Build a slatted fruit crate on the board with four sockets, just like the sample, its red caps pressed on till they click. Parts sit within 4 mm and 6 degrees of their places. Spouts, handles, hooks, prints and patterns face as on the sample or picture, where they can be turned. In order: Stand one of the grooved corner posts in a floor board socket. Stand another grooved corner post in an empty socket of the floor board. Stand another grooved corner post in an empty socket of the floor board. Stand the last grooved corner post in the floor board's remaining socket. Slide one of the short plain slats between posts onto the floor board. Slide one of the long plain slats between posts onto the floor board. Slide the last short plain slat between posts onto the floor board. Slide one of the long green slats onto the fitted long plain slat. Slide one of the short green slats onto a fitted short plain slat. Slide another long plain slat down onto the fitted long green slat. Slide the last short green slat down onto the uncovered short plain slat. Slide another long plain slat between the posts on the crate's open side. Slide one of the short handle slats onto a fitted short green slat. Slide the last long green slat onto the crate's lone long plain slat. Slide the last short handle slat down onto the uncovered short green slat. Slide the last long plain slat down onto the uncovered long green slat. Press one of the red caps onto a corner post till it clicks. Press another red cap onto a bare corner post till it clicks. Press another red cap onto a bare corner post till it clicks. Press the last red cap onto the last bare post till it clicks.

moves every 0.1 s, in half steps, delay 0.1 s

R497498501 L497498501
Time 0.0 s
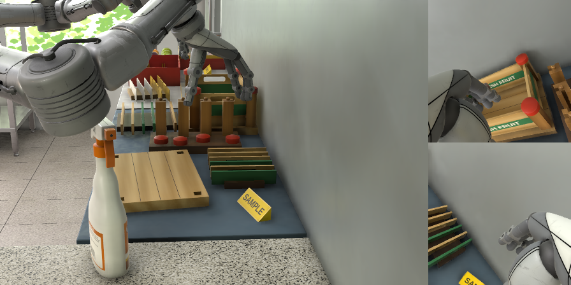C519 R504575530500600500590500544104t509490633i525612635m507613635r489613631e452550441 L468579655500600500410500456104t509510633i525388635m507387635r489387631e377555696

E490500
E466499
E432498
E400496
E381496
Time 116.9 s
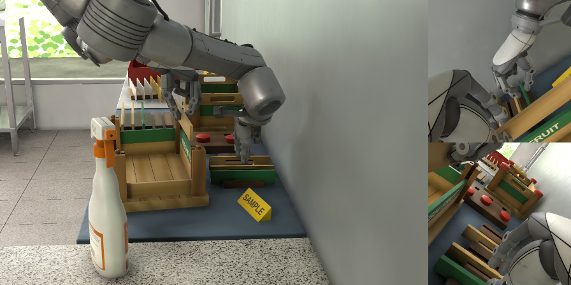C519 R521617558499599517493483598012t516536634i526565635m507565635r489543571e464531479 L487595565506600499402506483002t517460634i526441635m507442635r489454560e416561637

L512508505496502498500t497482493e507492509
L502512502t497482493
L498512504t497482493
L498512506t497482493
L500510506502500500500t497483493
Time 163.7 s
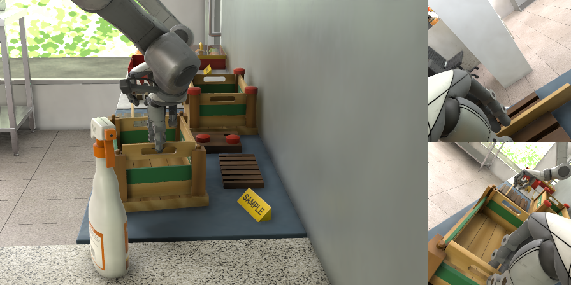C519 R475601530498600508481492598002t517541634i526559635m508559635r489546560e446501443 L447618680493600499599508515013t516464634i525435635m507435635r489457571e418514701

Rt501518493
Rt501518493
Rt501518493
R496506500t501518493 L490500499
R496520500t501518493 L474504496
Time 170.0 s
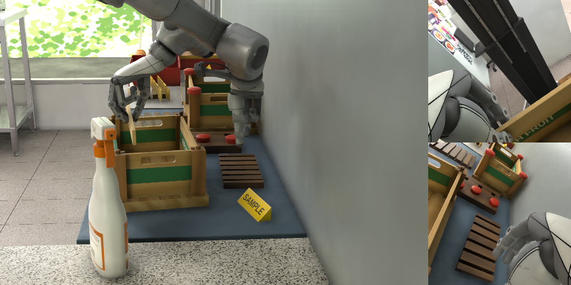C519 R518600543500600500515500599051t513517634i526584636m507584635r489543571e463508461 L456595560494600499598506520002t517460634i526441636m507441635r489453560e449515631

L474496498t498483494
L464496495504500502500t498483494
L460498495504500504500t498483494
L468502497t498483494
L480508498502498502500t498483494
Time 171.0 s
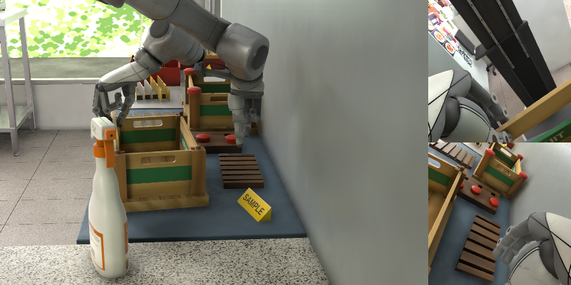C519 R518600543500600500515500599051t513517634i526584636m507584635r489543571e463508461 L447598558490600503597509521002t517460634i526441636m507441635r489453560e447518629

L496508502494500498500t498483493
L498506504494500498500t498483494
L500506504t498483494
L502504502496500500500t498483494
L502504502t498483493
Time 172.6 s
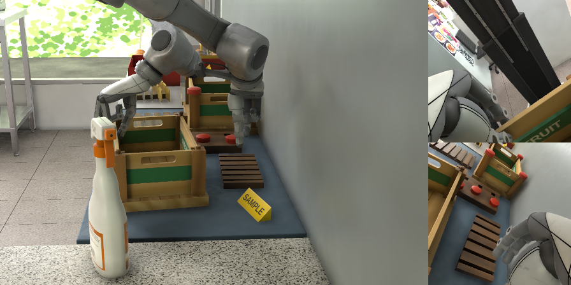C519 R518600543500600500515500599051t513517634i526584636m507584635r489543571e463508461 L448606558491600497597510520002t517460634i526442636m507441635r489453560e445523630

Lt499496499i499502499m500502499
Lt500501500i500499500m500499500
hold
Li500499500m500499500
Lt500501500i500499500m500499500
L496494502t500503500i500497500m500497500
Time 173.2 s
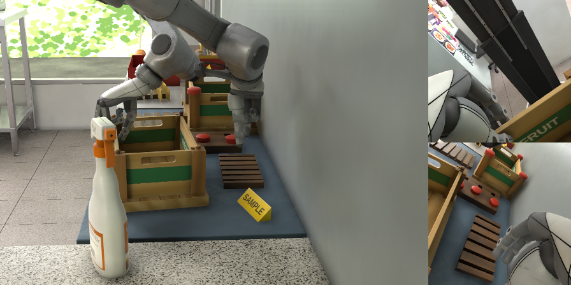C519 R518600543500600500515500599051t513517634i526584636m507584635r489543571e463509461 L448607558491600497598509520006t516462634i526439636m507439635r489453560e445524630

L496478502t499504500i500497500m500497500
R496496504 L498462504t500502500i500496500m500496500r500501503
R495490516 L499456516500496500500r500501505
R495486536500504500500 L499458532500490500500i500498500m500498500r500501506
R495492566500508500500e525508536 L501466562500482498500t499503500i500495500m500496500r500501506
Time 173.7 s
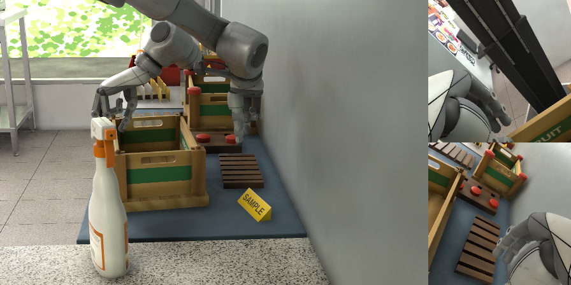C519 R518599546500600500516500599051t513517634i526584636m507584635r489543571e464509462 L448599561491600497597509523014t516465634i526435636m507435635r489454565e447519637

R497504590500510500500 L503472589502474498500t499507500i500492500m500493500r500502505
R495514604500510500500 L503480607502468498500t498510500i500490500m500490500r500502504
R493520608500512500500 L503484613502466498500t498510500i500490500m500489500
R493520608500512498500 L501486612502468498500t498510500i500489500m500489500
R493520608500512498500 L501486610502468498500t499508500m500492500
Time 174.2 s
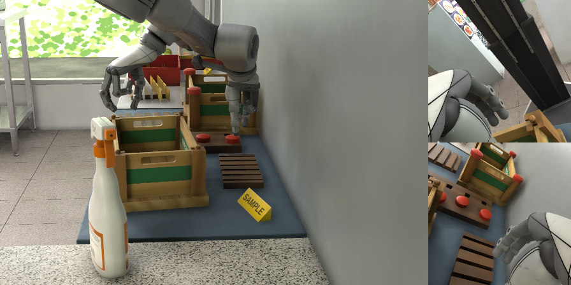C519 R518602569499600500525500597051t513517634i526584636m507584635r489543571e469515474 L449594585495600497588506546037t514476634i526422636m507422635r489457571e444513662

R493522608500512498500 L503486611502466498500
R493524608500512498500 L503486613504466498500
R493522610500512498500 L503486613504468498500
R495522610500512498500 L503488611504468498500
R495522608500512498500 L504488603502470498500
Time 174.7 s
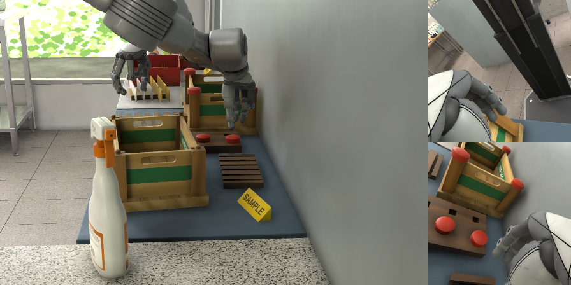C519 R517609601499600500536501593051t513517634i526584636m507584635r489543571e471533501 L451590617498600498568502573050t513482634i526416636m507416635r489457571e427505696

R494522602500512498500 L503488591502472498500
R495518586500510498500 L501490566504480498500
R497516566500508498500e492514576 L499494540502488500500
R499516538 L501496516502494500500
R499516518
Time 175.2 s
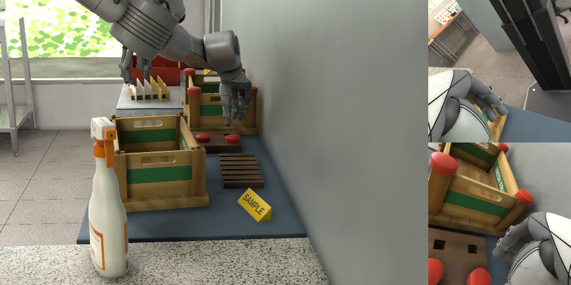C519 R516614621499600499543501590051t513517634i526584636m507585635r489543571e470539522 L451589633500600500555501583050t513482634i526416636m507416635r489457571e416501707

R498512502500502500500
hold
hold
hold
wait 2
R500498496 L498498496
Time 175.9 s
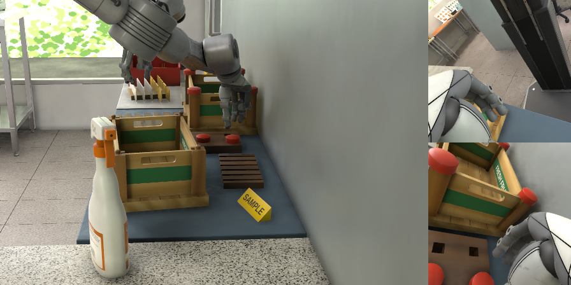C519 R516616622499600499544501590051t513517634i526584636m507585635r489543571e469540523 L451589633500600500555500583050t513482634i526416636m507416635r489457571e416501707

L499498494
R498498496
hold
hold
R498510500502500498500 L507502493500498500500
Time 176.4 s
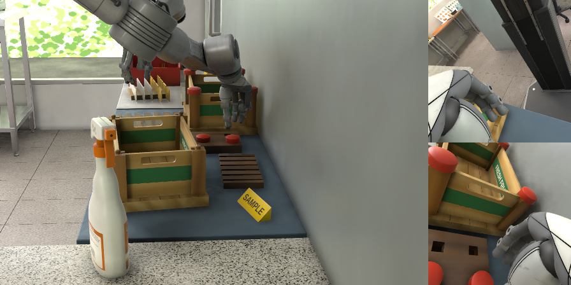C519 R516616622499600499544501590051t513517634i526584636m507585635r489543571e469540523 L452588633500600500555500583050t513482634i526416636m507416635r489457571e417501706

R500524500 L515508485500496500500
R500536498 L526530472500494500500
R498538498 L535554465500490500500
R496534498 L542576457500488498500
R498524498t500503500i500498500m500499500 L546582458500488498500
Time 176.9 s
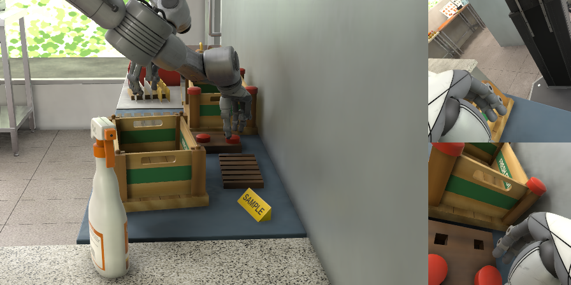C519 R517624622500600500544500590051t513517634i526584636m507585635r489543571e466543526 L460599626499600500550501587050t513482634i526416636m507416635r489457571e423510699

R498514500t501506500i500494500m500495500 L539576461500490498500
R498506498t501509500i500491500m500492500 L533564467500492496500
R496502498t502510500i500490500m500490500 L520548478
Rt502510500i500494500m500489500 L509532489500498498500
Rt500506499i499496499m500498499 L500516496
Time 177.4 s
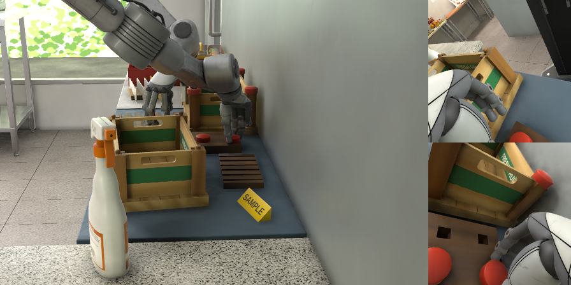C519 R517627622500600500544500590034t514525635i526575636m507575636r489543571e465545527 L467615619500600500545500590050t513482634i526416636m507416635r489457571e427522688

Rt502523493i498488497m499492496r500500497 L498504498
Rt504538484i497481493m499484492
R498496498t505542481i497478492m499481492r500500497
R498484498t505542482i497475492m499479492r500500497
R497470492t505541482r500500497
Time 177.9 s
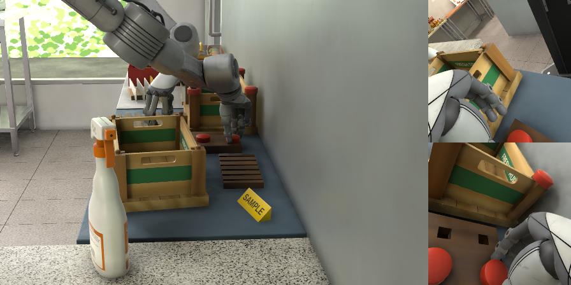C519 R517626622500600500544500590030t515528634i526575635m506575634r489543567e465544527 L467616619500600500544500590050t513482634i526416636m507416635r489457571e426523687

R490460471500502500500t505542482m500479492r500500497
R484456447t505542481r500501497
R479456420500502500500t505543481r500501497
R476460406500504500500t504543481m500480492r500501497
R474464398500504502500t504543481
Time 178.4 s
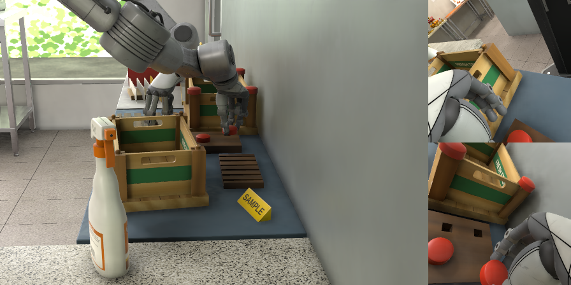C519 R513615607501600500546499589030t515528634i526574636m506574635r489544562e466543506 L467616619500600500544500590050t513482634i526416636m507416635r489457571e426523688

R474464398500504502500t504543481r500501498e492476397
R474466398500504502500t504543481e490470399
R472468399500504502500t504543481r500502499
R472466399500504502500t504543481
R474466398t504543481
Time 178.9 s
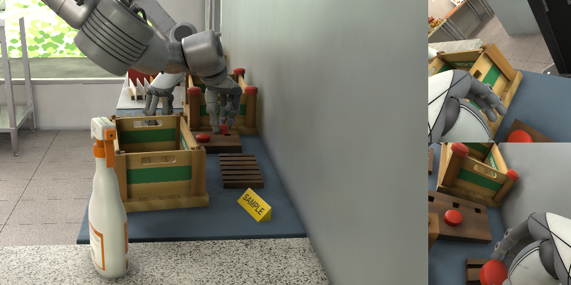C519 R507606581501600501549499587030t515528634i526574636m507574635r489547560e461536479 L467616619500600500544500590050t513482634i526416636m507416635r489457571e426523688

R474466398498504502500t504543481
R474466400500504502500t504543481
R474466400500504502500t504543481
R472466399500504502500t504543481
R474466400t504543481
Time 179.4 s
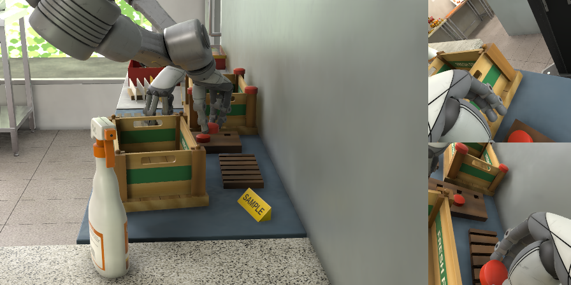C519 R500597554500600501552499585030t515528634i526574636m507574635r489547560e450524455 L467616618500600500544500590050t513482634i526416636m507416635r489457571e426523688

R474468404498504500500t504543481
R479472420t504543481
R481480438500502502500t504543481
R489498463500502502500t504543481
R494512481t504543481
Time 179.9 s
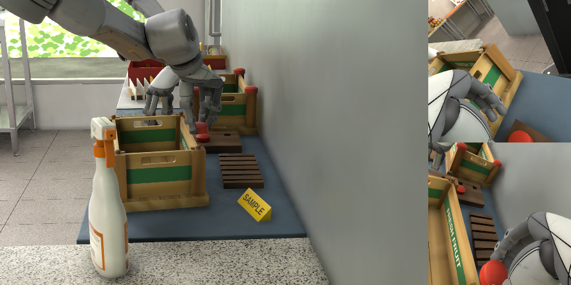C519 R496592535500600501554499584030t515528634i526574636m507574635r489547560e442512443 L467616618500600500544500590050t513482634i526416636m507416635r489457571e426523688

R497512494t504543481
Rt504543481
Rt504543481
Rt504543481
Rt504543481
Rt504543481
R498498504t504543481m499480492 L498498504
R498498506t504543481
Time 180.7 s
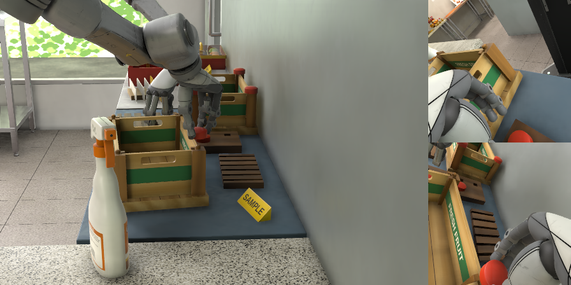C519 R496594534500600500555500584030t515528634i526574636m507574635r489547560e440512442 L467616618500600500544500590050t513482634i526416636m507416635r489457571e426523688

Rt503543481
Rt503542481
Rt503542481
Rt503542481
R498504500t503542481
R498516500t503542481
R498522500t503542481
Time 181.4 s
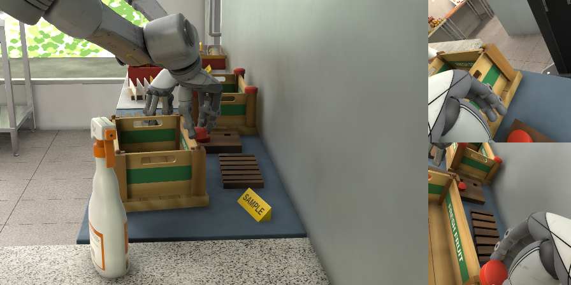C519 R496595534500600500555500584030t515528634i526574636m507574635r489547560e441513442 L467616619500600500544500590050t513482634i526416636m507416635r489457571e426523688

R498520502t503542481
R496516502t503542481e505510508
R496514502t503542481e505506506
R498512500t503542481
R498514502t503542481
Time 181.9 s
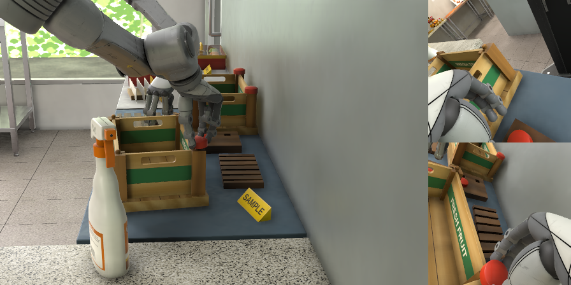C519 R496600534500600500555500584030t515528634i526574636m507574635r489547560e441516443 L467616619500600500544500590050t513482634i526416636m507416635r489457571e426523688

R498516502t503542481
R496520502t503542481
R498524500t503543482 L498500502
R498528500t503543482 L500500502
R498528498t505543481
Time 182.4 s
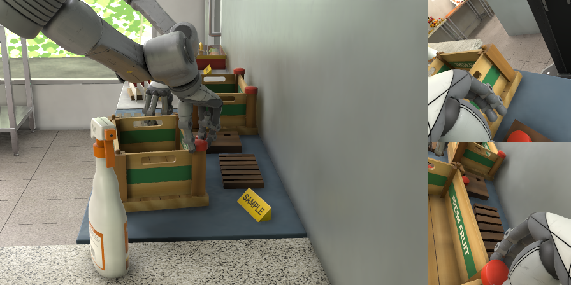C519 R496602534501600501554499584029t515527634i526573635m506573634r489547560e441517444 L467615619500600500544500590050t513482634i526416636m507416635r489457571e426523687

R496528498t505543482i497478493
Rt505543482
Rt505543482
Rt505543482
R496520498t502523493i498489497m500490497 L500506502502498500500
R496504498t500501500i500500501m500499500 L500518502
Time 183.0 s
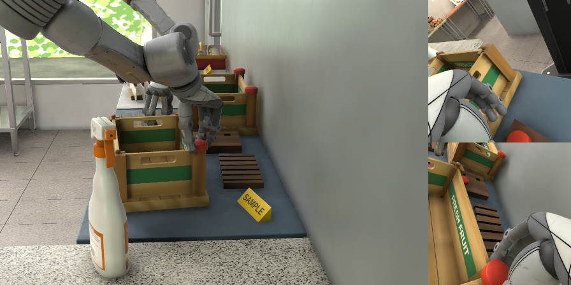C519 R496602534501600501554499584029t515527634i527572635m507573634r489547560e441517444 L467616619500600500544500590050t513482634i526416636m507416635r489457571e426523687

R498498500t500500499i500501500m500501500 L500530502
R498498500t500501500 L500536502
Rt500501500i500501500m500501500 L496534502
R494498500t500501500i500501500m500501500 L494528500
R494488500t500497500i500505500m500505500 L496520502t501495500i500504500m500504500
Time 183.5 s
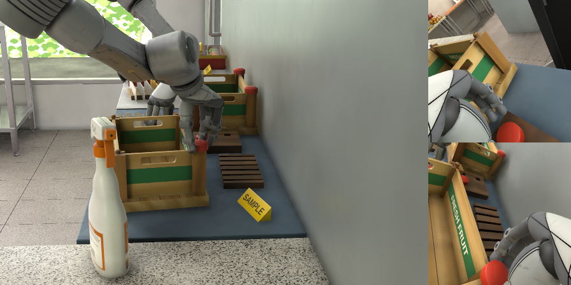C519 R496602534500600500555500584035t514523634i527574635m507575634r489547560e441517443 L467624619500600501544500590050t513482634i526416636m507416635r489457571e426529684

R496474502t499493500i499509500m500511501r500498505 L498514502t501491500i500507500m500507500
R502462504500498500500t499494500i499508500r500497507 Lt502489500i500510500m500510500
R506462504500496500500t500498500i499504500m500504501r500497507 L498502500t502489500i500511500m500510500
R519472510500488500500m500499500r500499506 Lt500501500i500506500m500501500
R537490517500478500500i500499500m500497500 Lt501484496i499507498m499507497r500500499
